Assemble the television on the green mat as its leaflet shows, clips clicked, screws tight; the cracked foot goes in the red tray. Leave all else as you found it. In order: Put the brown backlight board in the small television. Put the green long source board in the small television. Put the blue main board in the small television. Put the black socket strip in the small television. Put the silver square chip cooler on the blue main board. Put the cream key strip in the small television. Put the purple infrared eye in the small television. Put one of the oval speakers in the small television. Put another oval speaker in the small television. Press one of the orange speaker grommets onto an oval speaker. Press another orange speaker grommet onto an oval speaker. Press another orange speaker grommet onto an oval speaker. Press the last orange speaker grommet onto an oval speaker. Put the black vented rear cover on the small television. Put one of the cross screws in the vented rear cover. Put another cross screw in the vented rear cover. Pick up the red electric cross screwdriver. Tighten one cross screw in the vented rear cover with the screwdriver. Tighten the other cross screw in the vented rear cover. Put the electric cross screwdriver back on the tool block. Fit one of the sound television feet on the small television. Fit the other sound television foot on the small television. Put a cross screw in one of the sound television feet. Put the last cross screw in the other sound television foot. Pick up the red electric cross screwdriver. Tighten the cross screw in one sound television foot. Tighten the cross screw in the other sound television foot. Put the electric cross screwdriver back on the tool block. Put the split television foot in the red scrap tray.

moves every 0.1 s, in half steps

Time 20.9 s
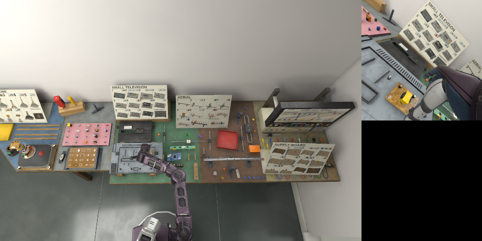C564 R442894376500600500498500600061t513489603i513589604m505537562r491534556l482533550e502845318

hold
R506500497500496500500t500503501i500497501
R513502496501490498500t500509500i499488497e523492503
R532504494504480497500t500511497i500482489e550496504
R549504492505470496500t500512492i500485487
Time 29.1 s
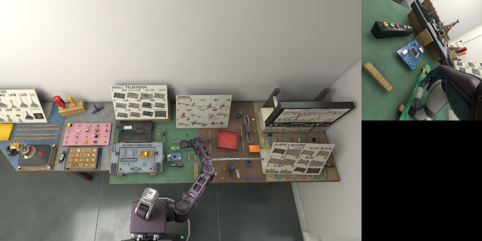C564 R512929396500597525400501496016t513514590i516549592m505537562r491534556l482533550e547860329

R498496499t501509499i501494496m500500497
R498488499r500500497l501500498e506488501
R498474499t500505498i502491495m500500497l501500498e514478498
R498448499r500500498
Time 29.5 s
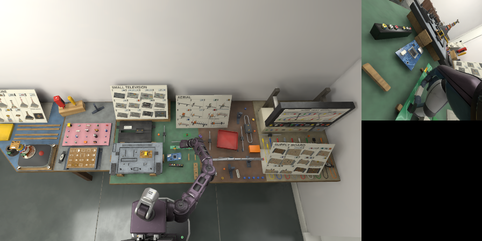C564 R512927396500597526400501496013t515519592i515552592m505537559r492534553l483533548e548858329

R496424495m500500497r500500498l500500498
R489406492
R475406487m500500497r500500498l500500498
R458422481
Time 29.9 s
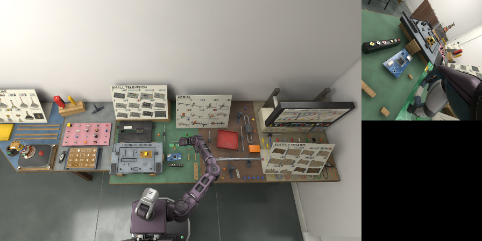C564 R510911395500597526400501496013t514519592i515552592m505537556r492533551l482533546e554849328

R443444475m500500498r500500498l500501498e514464498
R434466470
R429480468
R424488465500502500500m500501499r500501499l500501499
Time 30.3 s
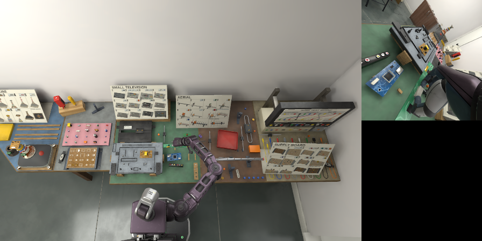C564 R498903390500597526400501496013t514518592i515552592m505537554r492533549l482534544e556844328

R417494461
R404496455
R393498449e468490526
R385496447501500503500r500501499e458490532
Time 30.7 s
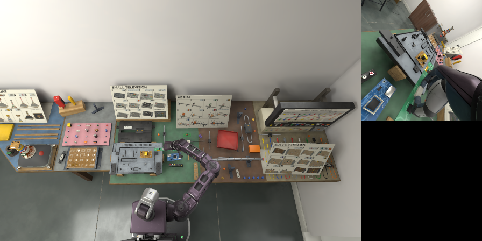C564 R483902383500597526400501497014t514518592i515552592m505538553r492534548l482534543e552843332

R384496446
R382496445
R382496445500502500500
R384496446
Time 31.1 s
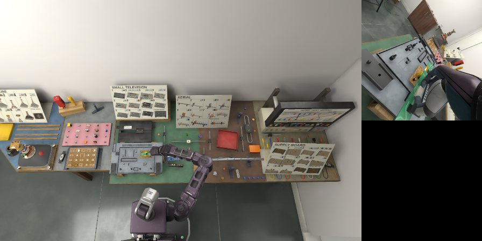C564 R458901372500597526400500497014t514518592i515552592m505538553r492535547l482535543e540843339

R385498447
R391496450
R401498453
R421502461
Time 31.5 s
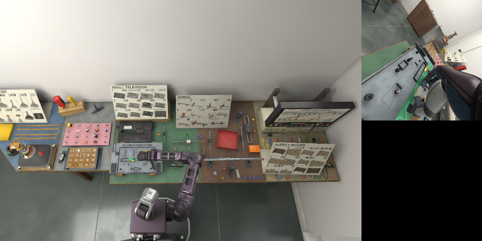C564 R437901363500597526400501498014t514518592i515552592m505538553r492535547l482535543e525847344

R439508470
R457522480t498504496i501491496r499501499l500501500e461518502
R472536488e472526497
R488540494e487524495
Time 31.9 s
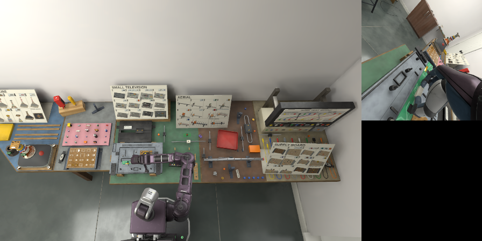C564 R427905359500597526400500498014t514519591i515552592m505538553r491536547l482535543e516851345

R496534495e494522495
R499518497502502501500e497512496
R499508497
hold
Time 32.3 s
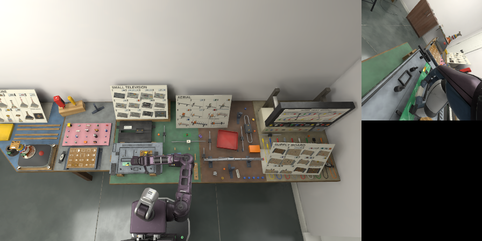C564 R427909358500596526400500499014t512519591i515553593m505538553r491536547l481535543e515854344

hold
hold
hold
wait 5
R498500499496500500500
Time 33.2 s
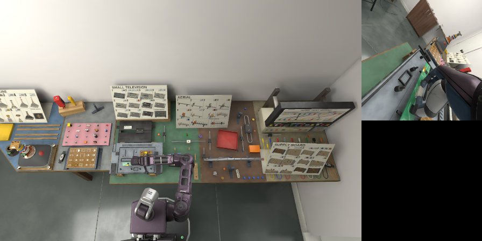C564 R427910358500596526400500499014t512519591i515553593m505538553r491536547l481535543e515854344

R496500498491502500500
R495498497485504499500
R495496497481506497500
R495494497481506497500
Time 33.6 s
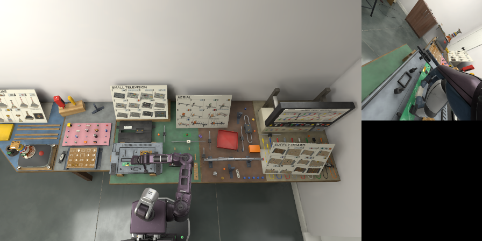C564 R427909358501598518400501501014t512519591i515553593m505538553r491536547l481535543e514853345

R495496497486504497500
R496496498
R498498499497500501500
Rt501503498i502490494
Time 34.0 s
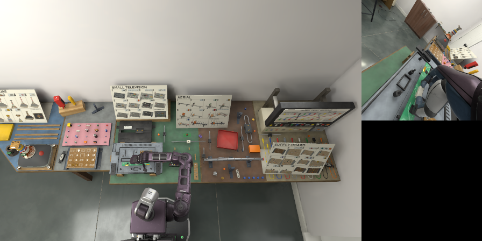C564 R426909358503599511400502503014t512519591i515553593m505538553r491536547l481535543e513852345

hold
hold
hold
hold
R498500499499500497500
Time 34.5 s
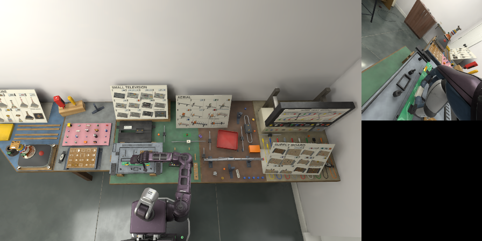C564 R426909358502599511400502503014t514518591i515552592m505538553r491536547l481535543e513852345

R496502498498500495500
R496504498
hold
R499504497
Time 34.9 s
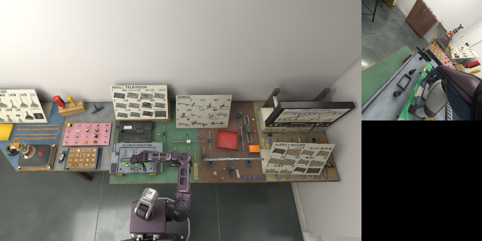C564 R426910358504599510400504502014t513518591i515552592m505538553r491536547l481535543e512852345

R499506497
R499508497
R498508499
R498508499
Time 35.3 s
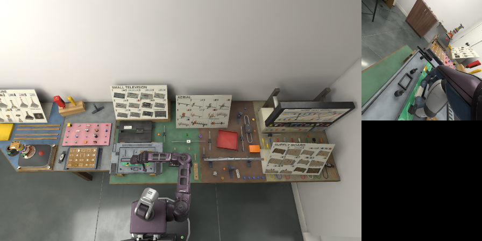C564 R426911357504599510400504503014t513518591i515552592m505538553r491536547l481535543e512852345

R498506499
R499506497
R499508497
R499508497
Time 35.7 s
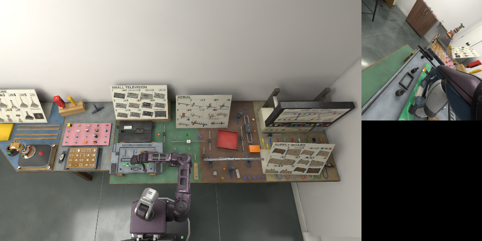C564 R426912358504599510400504503014t513518591i515552592m505538553r491536547l481535543e511853345

hold
R498500499
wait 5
Rt500502499i501495498
Rt500501500i500499500
Rt500498500i500502500
Rt499495500i499504500
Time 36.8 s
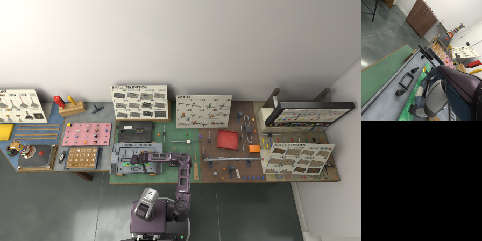C564 R426912358504599510400504503014t513518591i515553593m505538553r491536547l481535543e511853345

Rt499492500i499511499m500499502r500500501l500500501
Rt500494500m500500505r500498505l501498504
Rt501501500i499506499m500500505r500499504l500499503
Rt501504500m500500505r501498504l501498504
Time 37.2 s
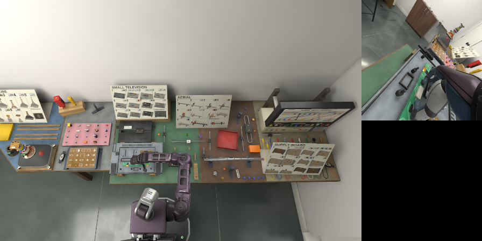C564 R426912358504599510400504503026t513512591i514563592m505537557r491534550l482534546e511853345

R499492497m500500504r500499504l500500502
R499482497m500499504r500499504
R499462497r500500503l500500501
R500444500l500500501
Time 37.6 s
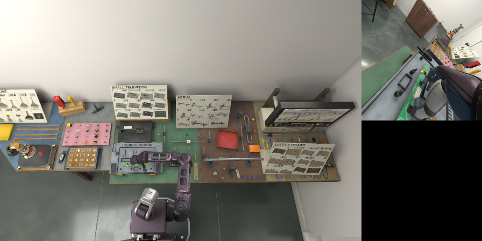C564 R426909357504599510400504502022t514516591i514563591m505536562r491533555l482534548e512852345

R510436503
R524444506500498500500l500500501
R545462510502498501500
R564482515504496500500
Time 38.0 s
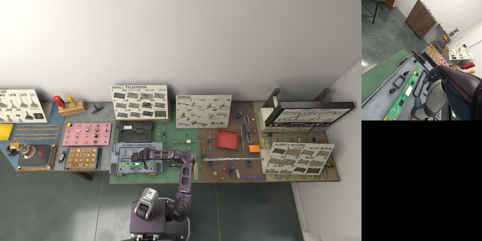C564 R429899358504599510400504502021t514516591i514563591m505536562r492534555l482534549e517846346

R586498522506494501500l501499501
R605506528506494501500e594490475
R618510530508494502500e604492464
R621510532508492502500e601490458
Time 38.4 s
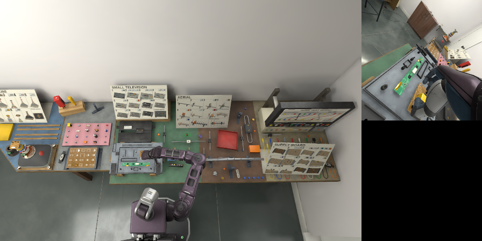C564 R450899364502599516400502498021t514516591i514563591m505536562r492533555l482533550e535844342

R621512532508492502500
R617510531506492501500
R608510527506494501500
R595510525506494501500
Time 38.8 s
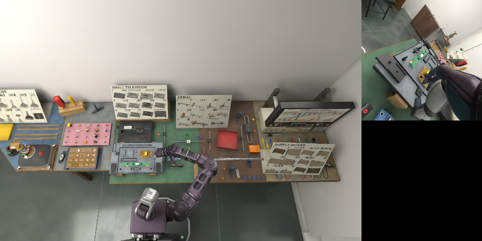C564 R473901370500598520400501493021t514516591i514563591m505536562r492533555l482533550e551843332

R584514521506496501500
R577520520506496501500
R568532517504496500500
R558550514504496500500
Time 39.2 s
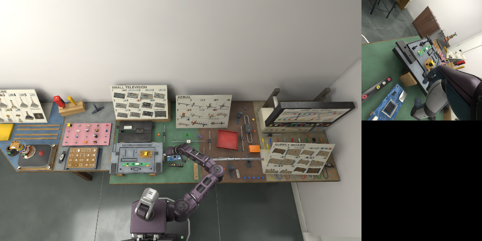C564 R488905374498597524400500490021t514516591i514563591m505536562r492533555l482533550e559845325

R540554510e506518488
R526544507
R513526505
R504512500
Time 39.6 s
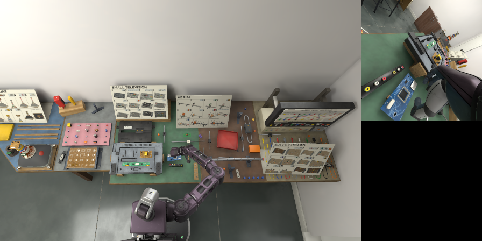C564 R495914376497597525401500489021t514516591i514563591m505536562r492533555l482533550e559849323

hold
hold
hold
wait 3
R496506498t500497500i500503500
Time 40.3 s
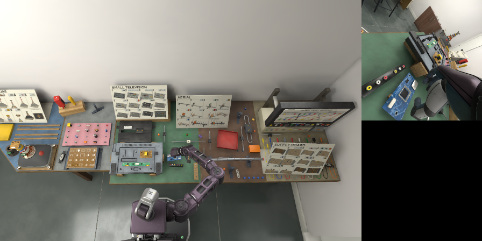C564 R495914376498597525401500490021t514516591i514563591m505536562r492533555l482533550e559849323

R496516498502498501500
R496536500
R496550500
R495556497
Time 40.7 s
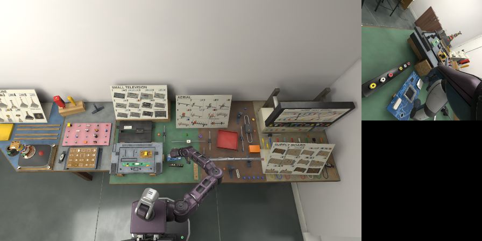C564 R494922376497597526401500489026t514513591i514566591m505536562r492533555l482533550e558853323

R496550498
R498538499
R498524499
R498512499
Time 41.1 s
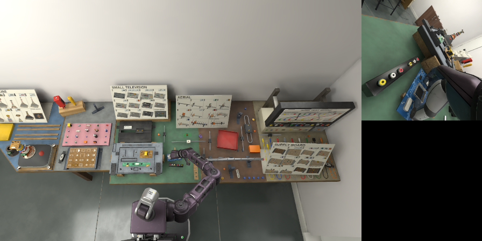C564 R494929376497597526401500489026t514513591i514566591m505536562r492533555l482533550e555857323

hold
hold
Ri499500500
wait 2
Rt500505499i500495500
hold
Rt500504500
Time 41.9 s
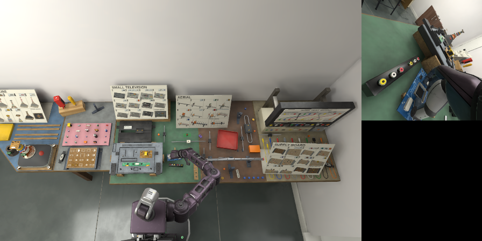C564 R494929376497597526401500489022t513515591i513564591m505536562r492533555l482533550e555858323

Ri500495500
Ri500495500
Rt501501500i501495500
Rt501503500i501495500
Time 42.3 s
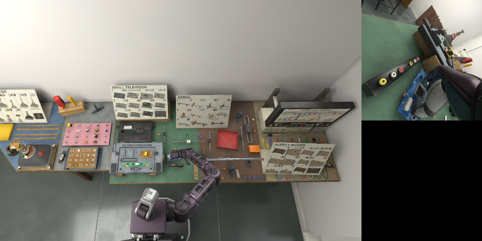C564 R494929376497597526401500489017t513518591i514558591m505536562r492533555l482533550e555858323

Rt500501500i500495500
Rt500502499i500498499
Rt500504498i500497498m500500499r500501498l500500499
R498494499t501506498i501496498m500500498r500500498l500500498
R498482499i501494498r500500498
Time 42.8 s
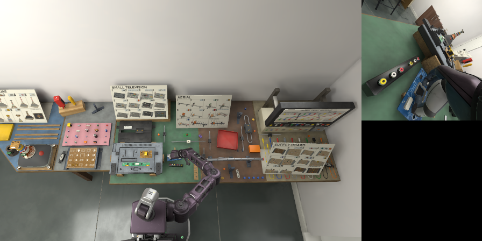C564 R494929376497597526401500489014t514519590i514557591m505536562r492534554l482533550e555857323

R498460499i501493498m500500498r500500498l500500498
R496434498t499505498i501492497m500500498e518464500
R490414497t499506498i501491497m500500497r500500498l500501498e519452503
R479402498i501492497r500500498e514448507
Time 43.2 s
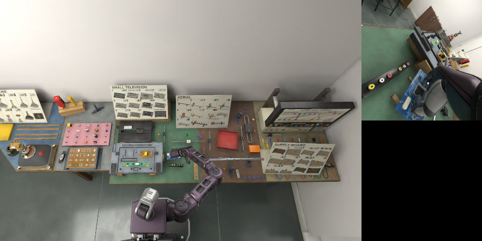C564 R494918376497597526401500489014t514520591i514556592m505536558r492534552l482533547e558851323

R462410500500502500500i502491496m500500497r500500498l501501498e501458516
R445432501i502492496r500500498e488468523
R432456501m500500497r500500498l500501498
R423474501500502500500r500501498
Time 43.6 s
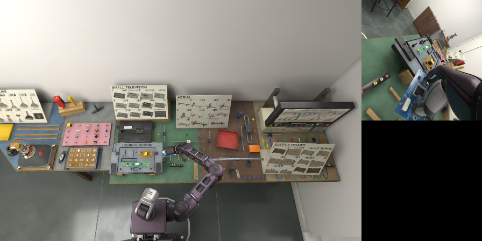C564 R485904376497597526401500490014t514520591i515556592m505536555r492534550l482534545e556844327

R413484498
R408492499499504502500m500501499r500501499l500501499
R399496499
R385496501500504500500e418498550
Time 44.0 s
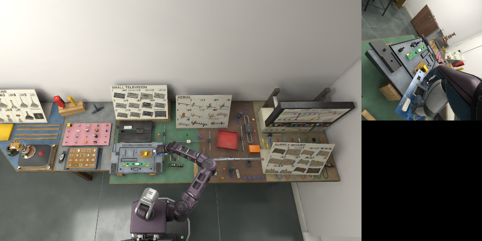C564 R470902377497597525400500492014t514520591i515556592m505537554r492535548l482535544e546845335

R374496500500504500500t501507497i501492496m500501499r499501499l500500499
R369496500502504501500t501509496i501490495
R372496499502504501500t501510496i501489495
R372496499503506499500t501509497i501493498
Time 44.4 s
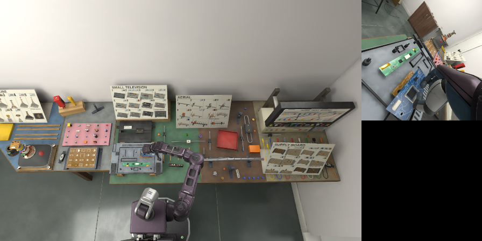C564 R443901377498597525400499494002t515528588i516547587m505538553r491536547l481535543e527845344

R374496500t501508498i501494499e385502521
R400498497500504500500t499498503i499500505m500499510r501498508l501497507e408500513
R446498499t499497504i499501505
Rt499500503i499499503r500499507
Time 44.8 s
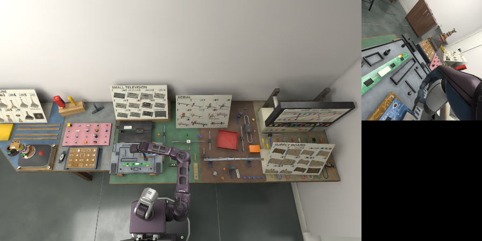C564 R424901377499597525400500497000t515530589i516545591m505536560r492534553l482533548e509846347

R503498499502500501500t500504501
Rt500505500
Rt500505500i500499500
Rt501503498i501496498
